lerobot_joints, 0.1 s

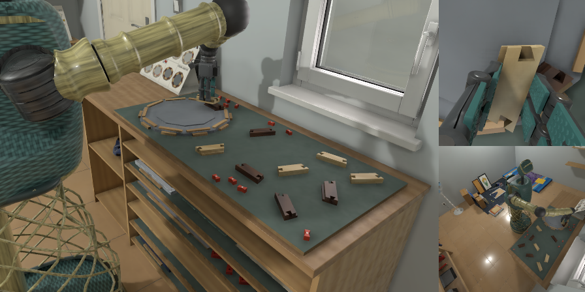R joints 108 7 63 85 -68 -69 -56, 761 158 91, 0 -1 -100, 82 57 -1, 33. Torso joints 612. Base. Camera -25 -1106 625, 50 73 -46, 84 -54 5
{"j1.pos": 108.3, "j2.pos": 6.7, "j3.pos": 62.9, "j4.pos": 84.5, "j5.pos": -67.9, "j6.pos": -68.8, "j7.pos": -55.7, "grip.pos": 30, "t1.pos": 611.7, "forward.pos": 0.0, "left.pos": 0.0, "turn_left.pos": 0.0}

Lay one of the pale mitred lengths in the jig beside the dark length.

{"j1.pos": 106.9, "j2.pos": 1.6, "j3.pos": 64.3, "j4.pos": 79.3, "j5.pos": -67.6, "j6.pos": -69.7, "j7.pos": -58.1, "grip.pos": 21, "t1.pos": 611.0, "forward.pos": 0.0, "left.pos": 0.0, "turn_left.pos": 0.0}
